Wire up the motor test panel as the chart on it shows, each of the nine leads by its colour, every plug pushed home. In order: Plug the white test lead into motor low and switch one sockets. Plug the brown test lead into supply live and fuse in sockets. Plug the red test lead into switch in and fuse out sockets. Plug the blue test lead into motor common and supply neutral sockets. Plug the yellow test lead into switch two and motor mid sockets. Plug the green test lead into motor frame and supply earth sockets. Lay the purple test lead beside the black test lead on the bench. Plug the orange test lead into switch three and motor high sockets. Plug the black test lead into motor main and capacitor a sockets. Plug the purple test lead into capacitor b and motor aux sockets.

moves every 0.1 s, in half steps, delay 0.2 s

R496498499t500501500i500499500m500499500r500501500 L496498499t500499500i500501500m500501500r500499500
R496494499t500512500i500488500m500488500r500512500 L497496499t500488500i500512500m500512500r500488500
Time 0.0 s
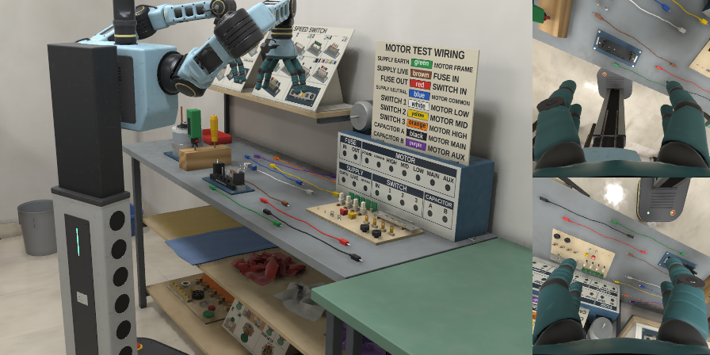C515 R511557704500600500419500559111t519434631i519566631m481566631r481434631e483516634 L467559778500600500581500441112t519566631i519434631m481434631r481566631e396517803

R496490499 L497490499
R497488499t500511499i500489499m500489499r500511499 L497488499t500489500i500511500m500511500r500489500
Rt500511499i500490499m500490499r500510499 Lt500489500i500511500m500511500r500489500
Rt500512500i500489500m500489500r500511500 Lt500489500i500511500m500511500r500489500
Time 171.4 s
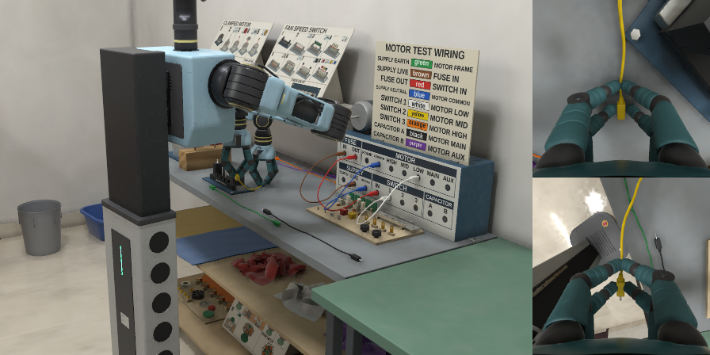C515 R479620705500600500599500514000t518496630i519505630m481510631r481488631e543574664 L499651787499600500406499534000t518506633i519492632m481486631r481514631e431562789

Lt500485492i500519490m500516493r500484493
Lt500476485i500532478m500530483r500470483
Lt500470479i500540468m500537474r500462474
hold
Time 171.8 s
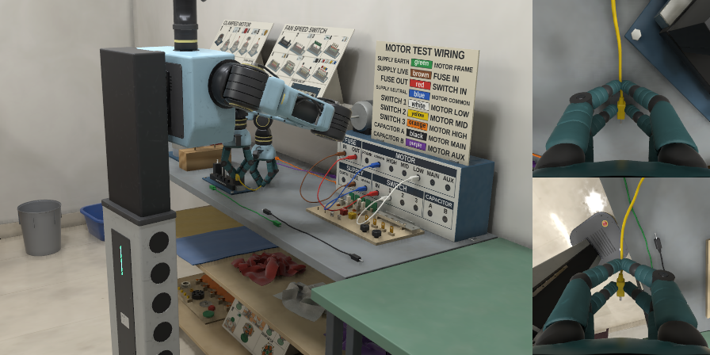C515 R480620705500600500599500514000t518496630i519505630m481510631r481488631e543574664 L500650787499600500406499534000t518506633i519493632m481489630r481512631e431562789

L497498497t500472481r500464475
L497490497
L496478495
L498466494
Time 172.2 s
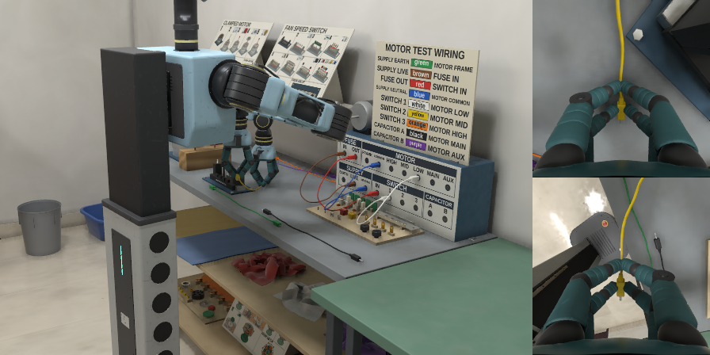C515 R480620705500600500599500514000t518496630i519505630m481510631r481488631e543574664 L500651787500600500406500534000t518504631i519494632m481490630r481511630e431562789

L497456492
L498456494
L498466494
hold
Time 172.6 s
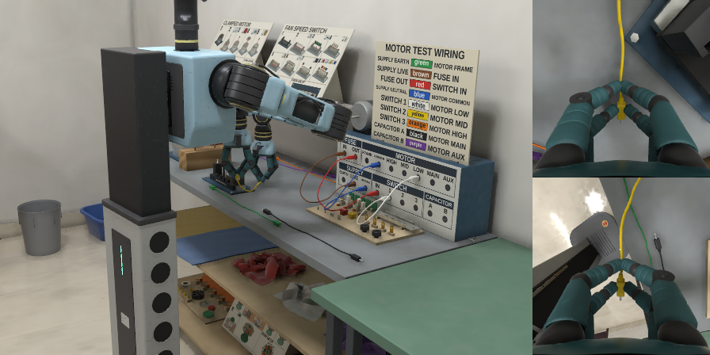C515 R480620705500600500599500514000t518496630i519505630m481510631r481488631e543574664 L499645786500600500406500533000t518504631i519494632m481490630r481511630e429560790

hold
hold
hold
hold
hold
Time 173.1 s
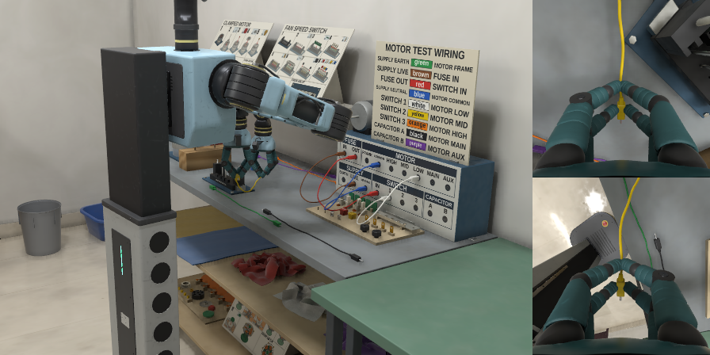C515 R480620705500600500599500514000t518496630i519505630m481510631r481488631e543574664 L499642786499600500406500534000t518504631i519494632m481490630r481511630e428559790

L499496498
L499476496
L501452496e493476505
R506496500500494500500 L501424491e488462507
R514494503500486500500 L503406484500504500500
R535488509500466500500 L505408473500510500500
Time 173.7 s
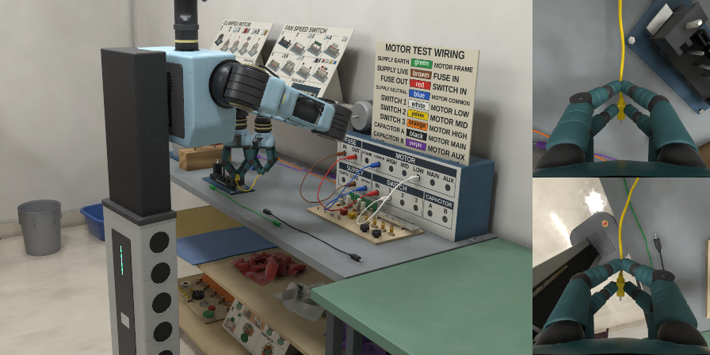C515 R480620705500600500599500514000t518496630i519505630m481510631r481488631e543574664 L499638786500600500406500534000t518504631i519494632m481490630r481511630e428558791

R556482514502446499500 L511420460500516500500
R577474519502426499500 L515436448500520500500
R588470521500412500500 L518448438501524502500
R595466523500404500500 L519454436501526502500
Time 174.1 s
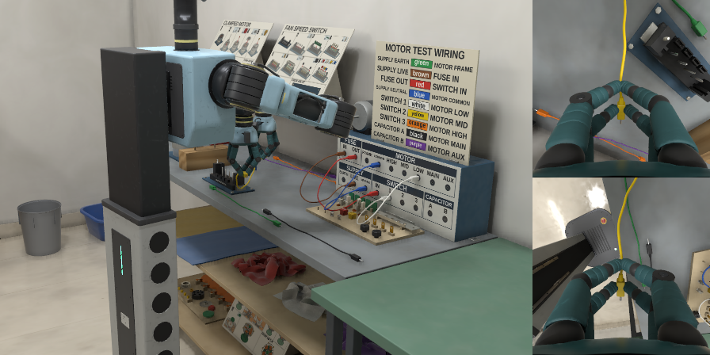C515 R486618707500600500594500534000t518496630i519505630m481510631r481488631e545571662 L500624782500600500408500539000t518504631i519494632m481490630r481511630e426551792

R597466522500402500500 L519458434501526502500
R598466524500402500500 L519458434500526500500
R597466522500402500500 L519458434500526500500
R597466522501400497500 L519458434498526501500
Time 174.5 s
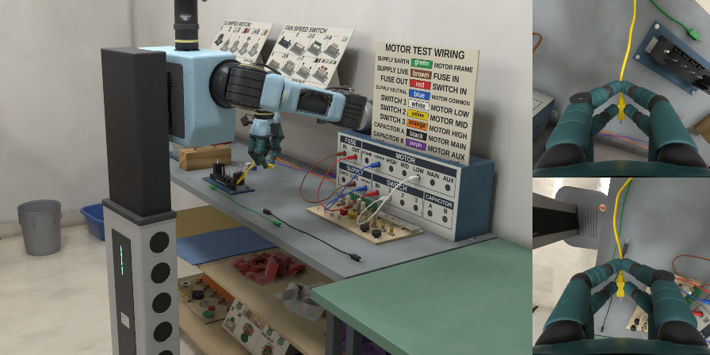C515 R501613711500600500563500577000t518496630i519505630m481510631r481488631e551564655 L504616772500600501414499552000t518504631i519494632m481490630r481511630e430549791

R597466522501400497500e515462471 L519458434498526501500e538480488
R598466524501400497500 L519458434498526501500
R600466523499402498500 L519458434500526500500
R597466522500402500500 L517458434500526500500
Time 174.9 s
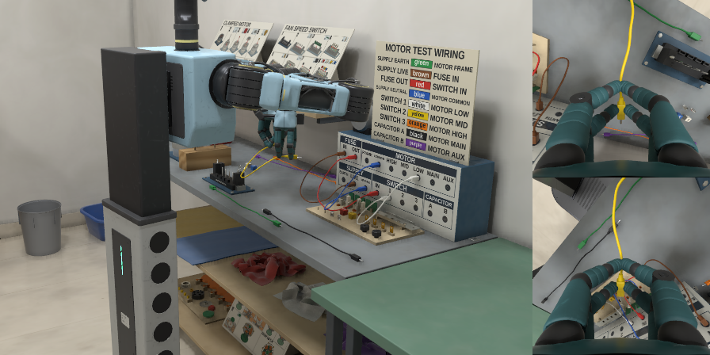C515 R518607715500600500512500599000t518496630i519505630m481510631r481488631e554558649 L507609761500600500423500564000t518504631i519494632m481490630r481511630e436547790

R593468522500406500500 L518458438499526498500
R579472518502418499500 L514464446499522498500
R563478516501434497500 L512472457500518500500
R538484510501458497500 L505482473
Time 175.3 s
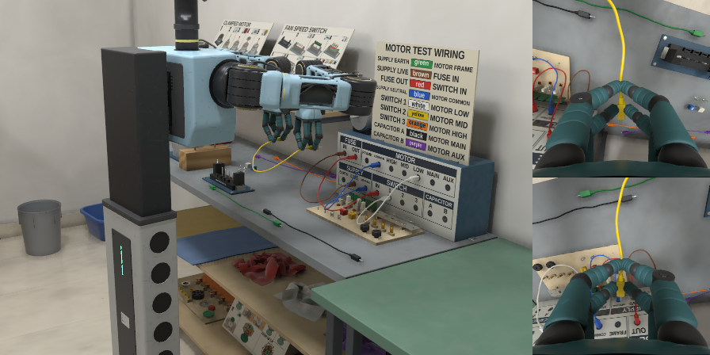C515 R534602719499600500459500591000t518496630i519505630m481510631r481488631e555554646 L510603751500600501433500574000t518504631i519494632m481490630r481511630e442543787

L502490487
hold
hold
hold
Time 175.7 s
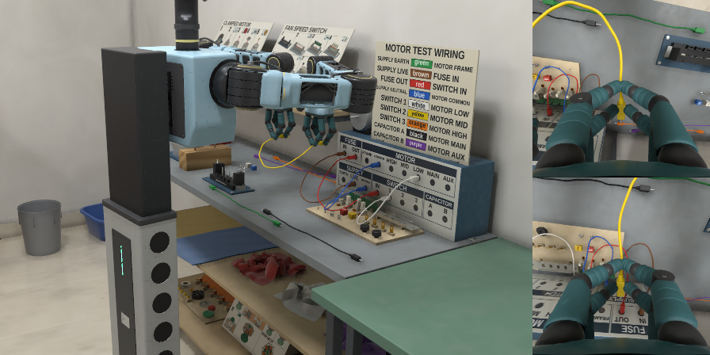C515 R540600721500600500439500579000t518496630i519505630m481510631r481488631e555552646 L511600746500600501438499578000t518504631i519494632m481490630r481511630e446542785

hold
hold
L497500499
L496500501
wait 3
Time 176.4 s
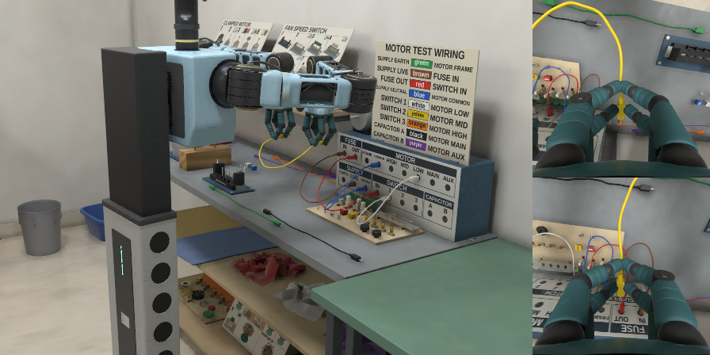C515 R540600721500600500438500579000t518496630i519505630m481510631r481488631e555552646 L511600746500600501438499578000t518504631i519494632m481490630r481511630e446542785

hold
hold
B500496498
B501486492
B501471484
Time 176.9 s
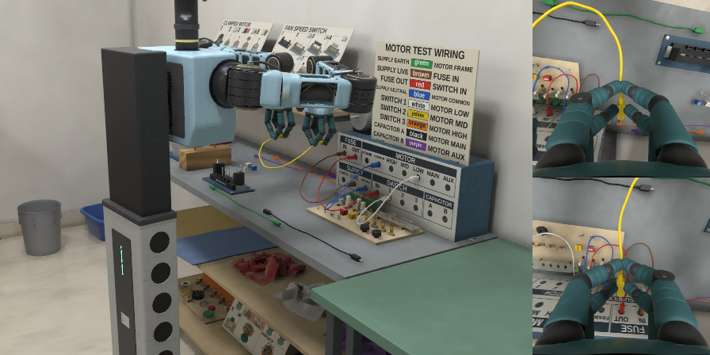C515 R540600721500600500438500579000t518496630i519505630m481510631r481488631e555552646 L511600747500600501438499578000t518504631i519494632m481490630r481511630e446542785

L505498490500500500500 B501457477
B501448472
L504498488 B502445469
B502448470
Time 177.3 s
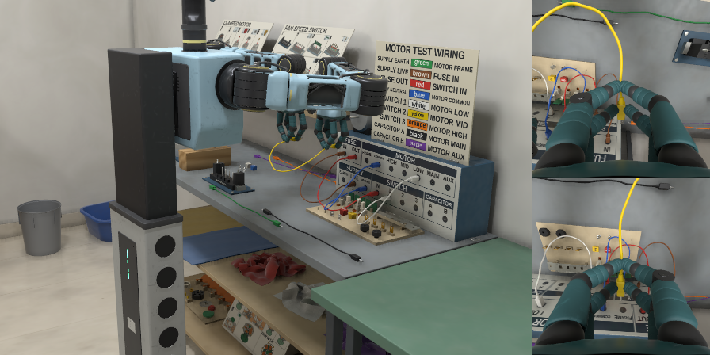C515 R551600707500600500442500582000t518496630i519505630m481510631r481488631e561552633 L523600733500600500442500581000t518504631i519494632m481490630r481511630e457542777

B501456475
B501468483
B501483491
R494498506
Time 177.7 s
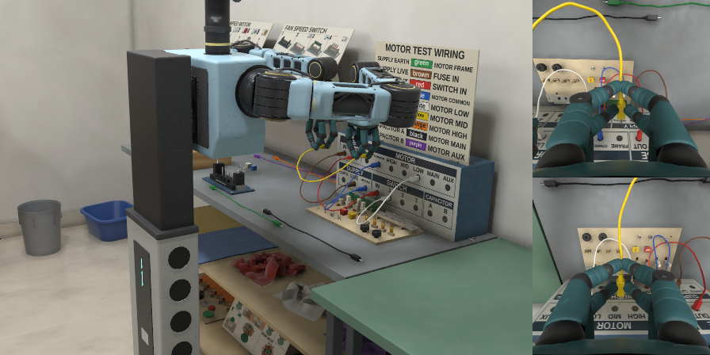C515 R568600680500600501449499586000t518496630i519505630m481510631r481488631e571552607 L542600709500600501449499586000t518504631i519494632m481490630r481511630e479542759

hold
hold
hold
hold
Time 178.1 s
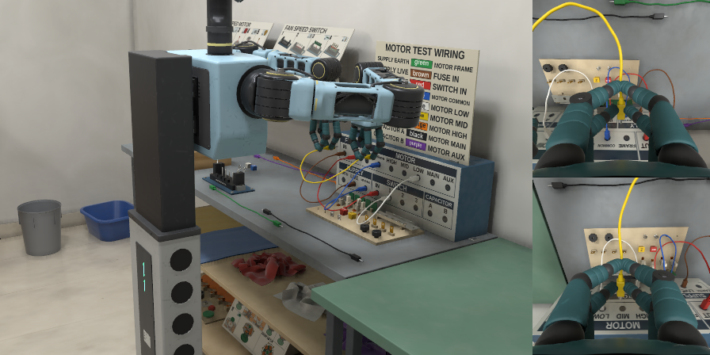C515 R568600679500600500450500587000t518496630i519505630m481510631r481488631e573552602 L543600708500600500449500586000t518504631i519494632m481490630r481511630e483542755

hold
hold
hold
hold
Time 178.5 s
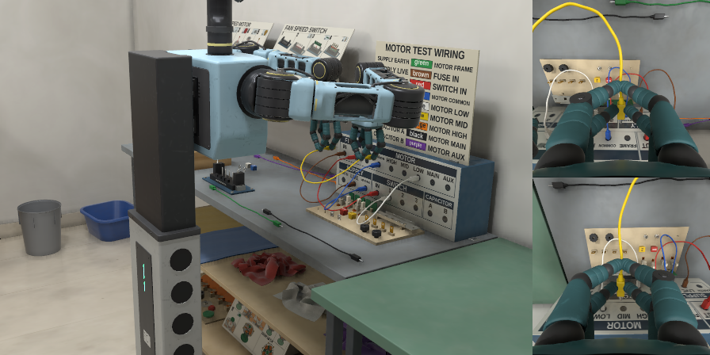C515 R569600678500600500450500587000t518496630i519505630m481510631r481488631e573552602 L543600707500600500449500586000t518504631i519494632m481490630r481511630e484542755

hold
hold
hold
hold
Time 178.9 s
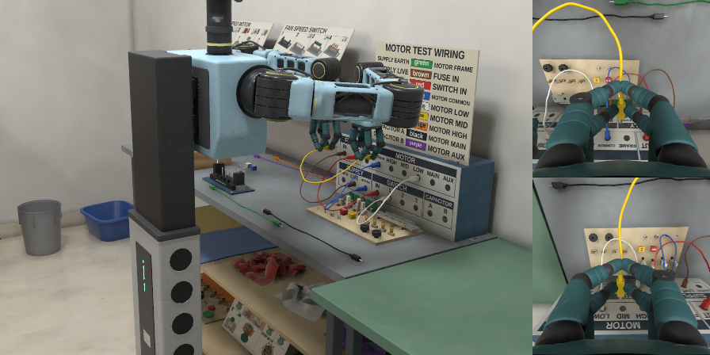C515 R569600678500600500450500587000t518496630i519505630m481510631r481488631e573552602 L543600707500600500449500586000t518504631i519494632m481490630r481511630e483542755

hold
R506520506497500499500
R516544514494500496500
R530578523492498495500 L498498501
R539602533490498491500 L499498503500502500500
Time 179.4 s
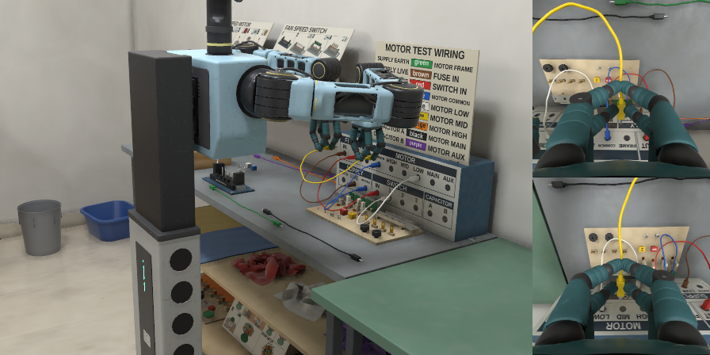C515 R569601679500600499450501587000t518496630i519505630m481510631r481488631e573552602 L543600707500600500449500586000t518504631i519494632m481490630r481511630e483542755

R546620539490498489500
R548624540490498489500 L499500503
R551614535490498489500
R549600529
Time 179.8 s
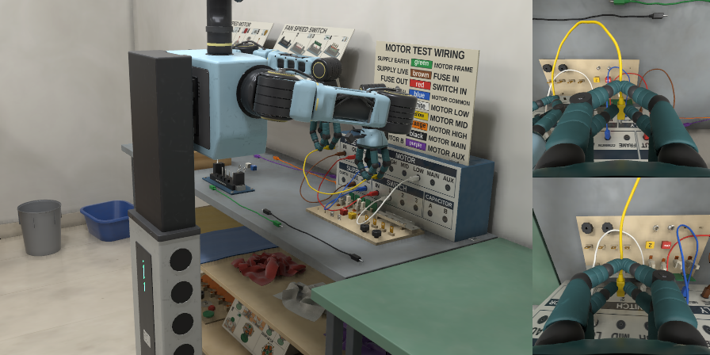C515 R576618684504600493449508586000t518496630i519505630m481510631r481488631e571558610 L543600708500600500450500587000t518504631i519494632m481490630r481511630e483542755

R545578524497500492500
R540560517 L499498498
R532540512
R524526506
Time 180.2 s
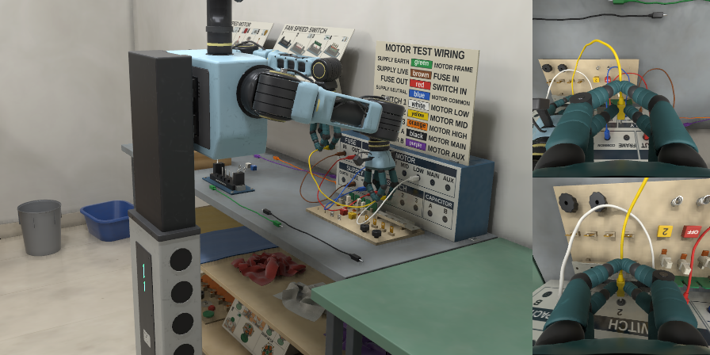C515 R584634689507599489449514585000t518496630i519505630m481510631r481488631e567564620 L543600708500600500450500587000t518504631i519494632m481490630r481511630e483542755

R512514504
hold
hold
hold
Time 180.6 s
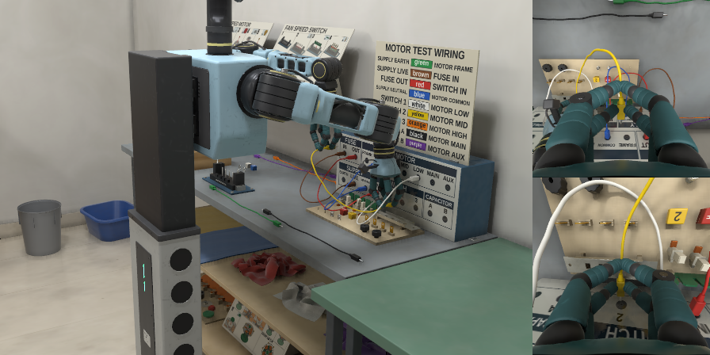C515 R588639691508599489450514585000t518496630i519505630m481510631r481488631e564567624 L544600708500600500450500587000t518504631i519494632m481490630r481511630e483542755

R504498501500498500500
R510496505498496501500
R513496508
R513498508
R511498507
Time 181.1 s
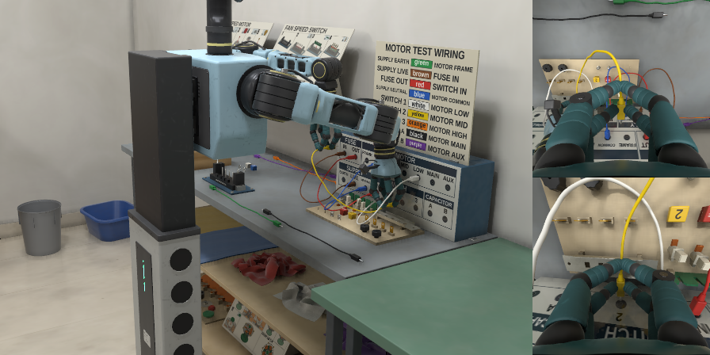C515 R589639691508599489449514585000t518496630i519505630m481510631r481488631e564567625 L544600708500600500450500587000t518504631i519494632m481490630r481511630e483542755

R510498503
R505498502
hold
hold
